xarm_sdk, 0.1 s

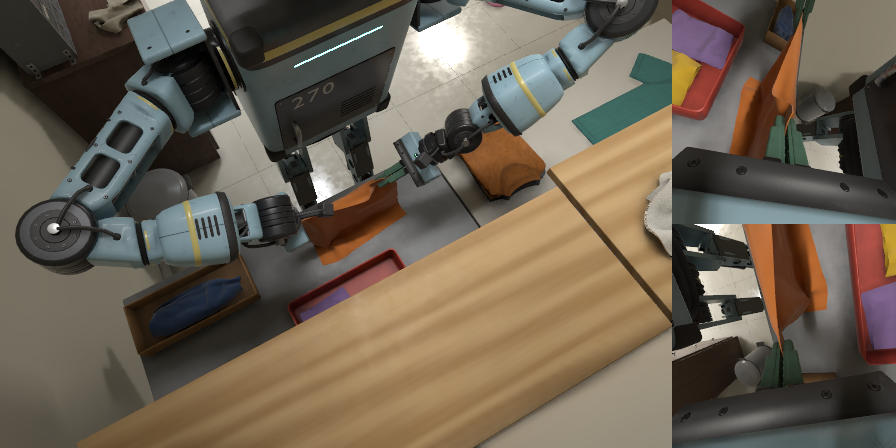R 245 -194 200, -27 18 -95, 96 -1 -28, 2. L 243 29 193, -19 -77 -61, -96 1 28, 2. Base. Camera 610 -234 1045, -35 13 -93, 47 88 -6
right.set_servo_cartesian([245.2, -194.5, 199.9, -163.6, -9.5, 86.3])
right.set_gripper_position(15)
left.set_servo_cartesian([243.0, 28.9, 192.5, 155.3, -47.5, -71.7])
left.set_gripper_position(15)
base.move(0.0, 0.0, 0.0)

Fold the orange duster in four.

right.set_servo_cartesian([235.2, -194.7, 187.8, -162.9, -9.6, 86.2])
right.set_gripper_position(23)
left.set_servo_cartesian([232.9, 28.6, 180.5, 153.9, -46.9, -70.6])
left.set_gripper_position(23)
base.move(0.1, 0.0, 0.0)
